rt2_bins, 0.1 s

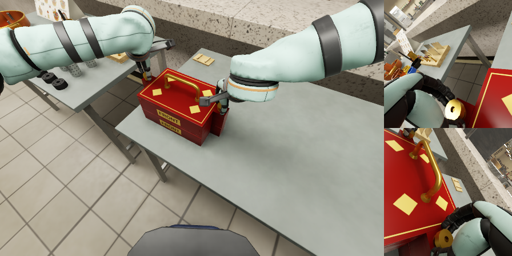R 506 -65 138, 0 -1 -100, 100 8 0, 32, tips 13 17 104, 20 62 106, 5 62 105. L 644 182 137, 0 -2 -100, -83 -56 1, 32, tips 13 -18 104, 20 -62 105, 5 -61 105. Base. Camera 202 4 473, 56 3 -83, 4 -100 -1

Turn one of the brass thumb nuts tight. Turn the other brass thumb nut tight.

0 128 127 128 128 128 168 153 128 128 128 128 128 128 128 128 128 128 127 129 128 128 168 153 128 128 128 128 128 128 128 128 128 128 128 128
